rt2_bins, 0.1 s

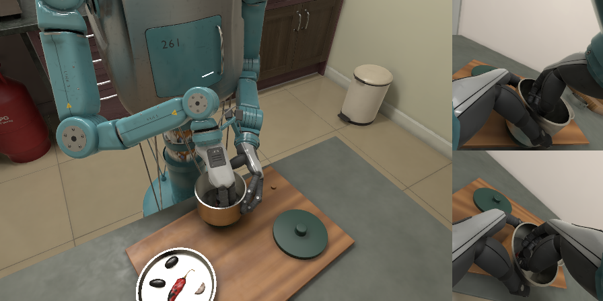R 447 -65 69, 0 0 -100, 98 -21 0, 27, tips 14 26 124, 24 68 125, 6 69 125. L 451 -53 75, 28 -90 -34, -95 -30 0, 96, tips 16 22 118, 21 -102 125, 4 -98 127. Base. Camera 818 -258 633, -62 34 -70, 47 88 0

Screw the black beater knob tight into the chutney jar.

0 128 128 128 128 128 169 182 128 128 128 128 128 128 128 128 128 128 128 128 128 128 128 9 128 128 128 128 128 128 128 128 128 128 128 128
